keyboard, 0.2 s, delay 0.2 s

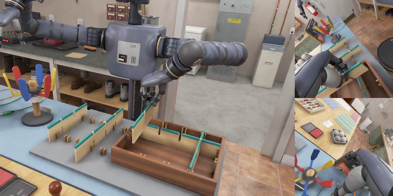R -495 210 843, 0 100 0, -35 0 -94, 96, tips 15 -12 123, 21 106 124, 4 106 125, -13 107 122, -28 104 102. L 41 335 695, -1 100 5, 92 3 -39, 0, tips 15 -40 124, 23 -55 125, 6 -55 125, -10 -42 56, -22 -42 51. Camera 513, 3 42 91, 100 -7 0

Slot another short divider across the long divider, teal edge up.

L> d4 f8 s1
